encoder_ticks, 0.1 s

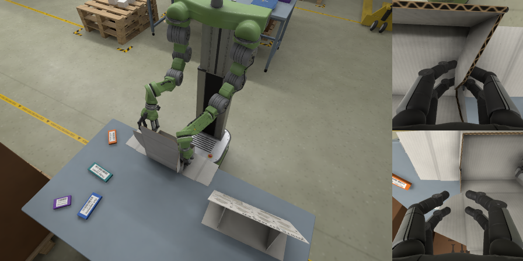R joints -9 -17 67 72 37 -120 -42, 560 -140 976, 42 0 -91, 0 100 -1, 30, tips 18 -23 146, 18 23 146, -18 23 146, -18 -23 146. L joints -12 8 41 47 39 -118 -39, 554 101 817, 1 1 -100, 0 100 1, 0, tips 18 6 146, 18 -7 145, -18 -5 143, -18 8 145. Torso joints 729. Base. Camera 1080 416 1959, -54 -25 -80, -46 89 2
1947,1854,2808,2866,2466,686,1571,30,18,-23,146,18,23,146,-18,23,146,-18,-23,146,1914,2144,2518,2581,2495,703,1610,0,18,6,146,18,-7,145,-18,-5,143,-18,8,145,729,0,0,2048

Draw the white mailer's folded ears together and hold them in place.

1953,1910,2787,2821,2458,702,1563,30,18,-23,146,18,23,146,-18,23,146,-18,-22,146,1915,2154,2490,2568,2486,732,1595,0,19,-8,138,18,14,135,-18,14,135,-18,-14,134,728,0,0,2048
